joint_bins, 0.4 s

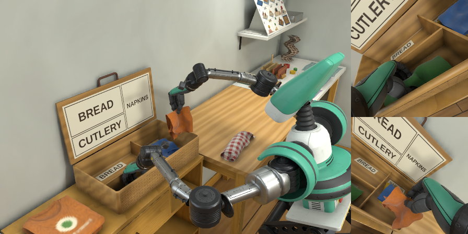R joints 128 4 -85 65 74 -87 61, 626 76 1055, 2 0 -100, 100 0 2, 0, tips 16 38 124, 19 53 126, 2 49 126, -13 47 122, -28 49 109. L joints 96 68 -79 94 72 -62 28, 621 344 827, -7 -1 -100, -100 3 7, 22, tips 15 -28 124, 21 -71 125, 4 -60 122, -12 -69 121, -28 -73 109. Torso joints 135. Base. Camera -155 1133 1712, 53 -71 -46, -80 -60 0

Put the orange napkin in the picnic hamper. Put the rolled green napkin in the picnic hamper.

128 128 128 128 128 128 128 0 128 128 128 128 128 128 128 128 128 128 128 128 128 128 128 128 129 128 129 127 129 129 121 129 131 128 128 128 128 128 121 129 128 127 128 128 128 128 128 128 128 128
